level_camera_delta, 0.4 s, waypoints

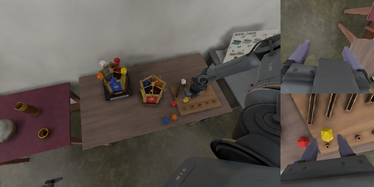R 359 867 350, 0 100 0, 99 0 11, 55. L -414 760 -203, -1 100 0, -15 0 99, 94. Base. Camera 956, 0 92 40, 100 0 0

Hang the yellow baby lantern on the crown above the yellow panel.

R500550500500500500500 L500500500 B500500500
